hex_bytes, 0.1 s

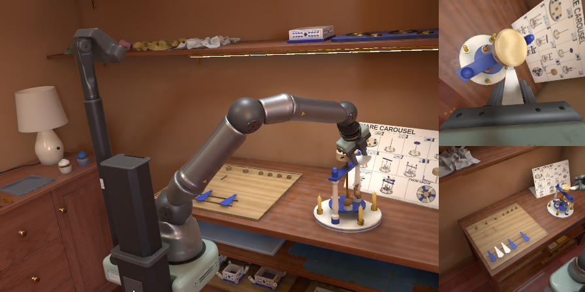R 436 544 1358, 34 85 41, 80 -49 35, 36. Camera 1594, -3 32 95, 100 10 0

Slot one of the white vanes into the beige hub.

80E7FF80A80781880FFFF
